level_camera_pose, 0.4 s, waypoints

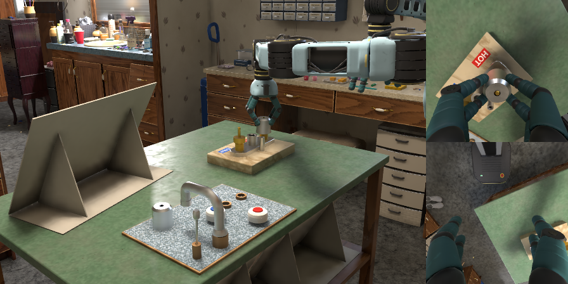R 447 271 1273, 0 100 0, -90 0 -43, 112, tips 19 -66 131, 19 66 131, -19 66 131, -19 -66 131. L 150 406 1408, 0 100 -1, 100 0 6, 26, tips 19 21 130, 19 -21 130, -19 -21 130, -19 21 130. Base. Camera 1356, -1 32 95, 100 3 0
R612568568500600500410500457112t500500500i500500500m500500500r500500500 L537602602500600499600500506026t500500500i500500500m500500500r500500500 B500500500

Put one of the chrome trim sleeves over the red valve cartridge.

L537607602500600500600500506011t499491497i501515495m501516494r501483494
